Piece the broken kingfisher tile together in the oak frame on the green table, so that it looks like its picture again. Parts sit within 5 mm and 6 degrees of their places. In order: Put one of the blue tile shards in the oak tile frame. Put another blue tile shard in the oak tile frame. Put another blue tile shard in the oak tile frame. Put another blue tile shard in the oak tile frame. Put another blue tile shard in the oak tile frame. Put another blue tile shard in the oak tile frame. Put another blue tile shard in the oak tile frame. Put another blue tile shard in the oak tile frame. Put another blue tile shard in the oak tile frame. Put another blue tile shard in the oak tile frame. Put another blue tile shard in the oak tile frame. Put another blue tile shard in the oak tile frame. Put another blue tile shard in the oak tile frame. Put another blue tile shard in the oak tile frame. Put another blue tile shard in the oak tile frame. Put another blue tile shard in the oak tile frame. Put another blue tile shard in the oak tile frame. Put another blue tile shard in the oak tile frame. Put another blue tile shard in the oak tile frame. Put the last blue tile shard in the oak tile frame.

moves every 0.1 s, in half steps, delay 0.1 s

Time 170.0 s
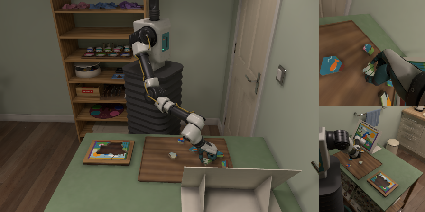C529 R562719500501600500598499518026t515519624i515574625m507543574r490540566l478539560e494650555

Rt500505499i501495499m500500497r500500497l501501498
hold
Rt500506499i500495499m500500497r500500497l501500497
Rm500500497r500500497l500500497
Rm500500497r500500497
Rm500500497l500500498
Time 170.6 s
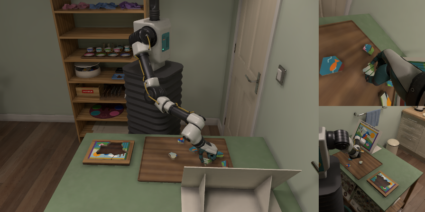C529 R562719500501600500598499518025t515519624i515574625m507544569r490540561l479539556e494650555

R500494503
R500484503m500501498r500501498l500501498
R500470503
R497458503
R496452504
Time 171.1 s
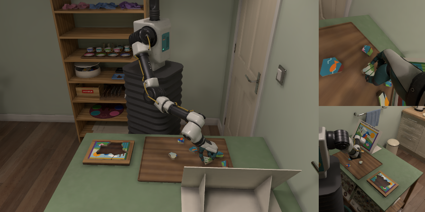C529 R562716500501600500598499518025t515519624i515574625m507545567r490541559l478540554e493651555

R483460505500492500500
R464472506500484500500
R442480508500472500500
R423482511500466500500
R415482514501462499500
